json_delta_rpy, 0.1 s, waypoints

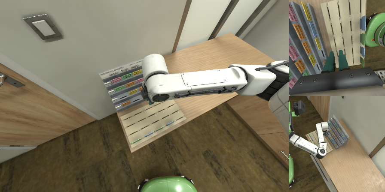R 717 142 145, 0 0 -100, -93 -37 0, 16. Base. Head -4 62. Camera 506 190 596, 47 -4 -88, -8 -100 0

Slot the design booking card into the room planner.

{"arm": {"position": {"x": -55.2, "y": -66.0, "z": -40.0}, "rotation": {"roll": 0.1, "pitch": 0.1, "yaw": -0.1}}, "base": {"forward": -0.5, "left": 0.4, "turn_left": 0.0}, "head": {"pan": -0.9, "tilt": -0.3}}
